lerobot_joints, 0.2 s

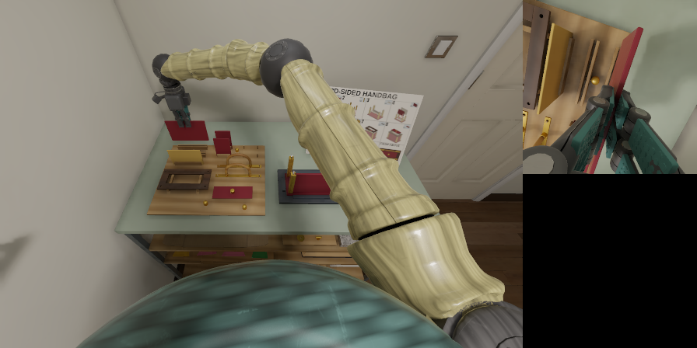R joints 101 -5 59 51 119 73 148, 914 180 162, 1 0 -100, 99 -17 1, 5. Torso joints 708. Base. Head -10 51. Camera 125 -13 731, 62 -11 -78, -17 -99 0
{"j1.pos": 100.6, "j2.pos": -4.7, "j3.pos": 59.3, "j4.pos": 51.0, "j5.pos": 118.9, "j6.pos": 73.1, "j7.pos": 148.1, "grip.pos": 4, "t1.pos": 708.4, "forward.pos": 0.0, "left.pos": 0.0, "turn_left.pos": 0.0, "pan.pos": -9.9, "tilt.pos": 50.9}

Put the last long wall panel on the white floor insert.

{"j1.pos": 104.8, "j2.pos": -1.5, "j3.pos": 61.0, "j4.pos": 56.0, "j5.pos": 119.2, "j6.pos": 75.5, "j7.pos": 142.9, "grip.pos": 0, "t1.pos": 708.4, "forward.pos": 0.1, "left.pos": 0.0, "turn_left.pos": 0.0, "pan.pos": -9.9, "tilt.pos": 50.9}
